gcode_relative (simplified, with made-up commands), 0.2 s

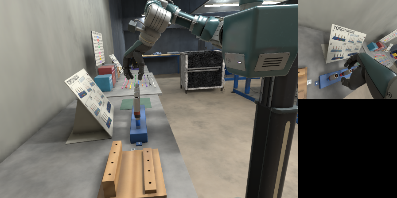R 476 -30 1066, 1 0 -100, 73 -69 1, 34, tips 15 22 124, 24 71 125, 6 71 126, -10 40 66, -21 39 60. Base. Camera 471 667 1180, -6 -96 -29, -100 8 -5

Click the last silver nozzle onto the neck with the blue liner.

M2
